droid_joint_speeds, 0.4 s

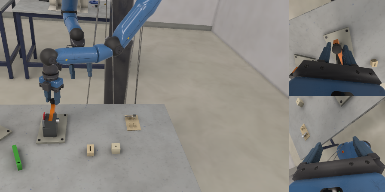R joints -31 -49 140 0 -56 -142, 251 -114 136, 49 29 -82, -2 -94 -35, 94. L joints -43 34 63 0 -97 34, 487 -161 115, 0 -1 -100, 14 99 -1, 37. Torso joints 803. Base. Camera 1389 339 827, -84 -7 -54, -16 98 13

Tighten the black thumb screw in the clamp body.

[0.00, 0.00, 0.00, 0.00, 0.00, 0.00, 0.00, 0.00, -0.01, 0.01, -0.02, 0.00, 2.25, 0.61, 0.000, 0.000, 0.000, 0.000]
